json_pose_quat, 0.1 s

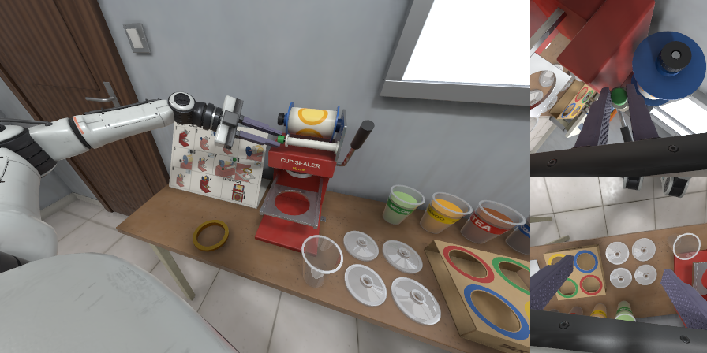R 405 -175 436, 0 0 -100, 0 100 0, 128. L 557 292 296, 59 -73 -36, 67 20 71, 23. Base. Head 34 37. Camera 142 49 521, 66 45 -60, 56 -83 0
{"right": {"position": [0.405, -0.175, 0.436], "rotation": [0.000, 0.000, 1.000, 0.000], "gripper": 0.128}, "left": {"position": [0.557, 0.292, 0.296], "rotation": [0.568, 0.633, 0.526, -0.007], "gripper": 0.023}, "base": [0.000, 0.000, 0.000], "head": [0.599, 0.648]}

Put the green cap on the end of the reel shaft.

{"right": {"position": [0.405, -0.174, 0.436]}, "left": {"position": [0.559, 0.283, 0.296], "rotation": [0.568, 0.633, 0.526, -0.009], "gripper": 0.013}}
